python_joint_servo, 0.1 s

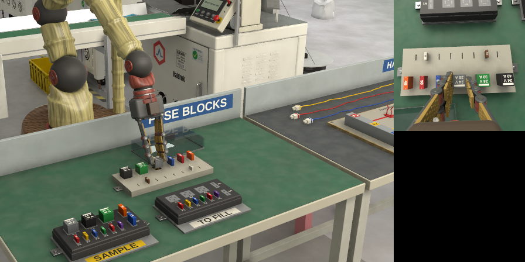R joints -21 -26 61 94 -5 32 11, 511 171 55, 33 8 -94, 24 -97 0, 26. Torso joints 47. Base. Camera 2072 -308 848, -85 33 -40, 35 93 2
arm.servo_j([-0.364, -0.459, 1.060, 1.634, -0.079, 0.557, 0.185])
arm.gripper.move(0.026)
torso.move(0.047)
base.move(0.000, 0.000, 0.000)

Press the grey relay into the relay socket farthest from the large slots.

arm.servo_j([-0.351, -0.446, 1.018, 1.604, -0.064, 0.618, 0.158])
arm.gripper.move(0.000)
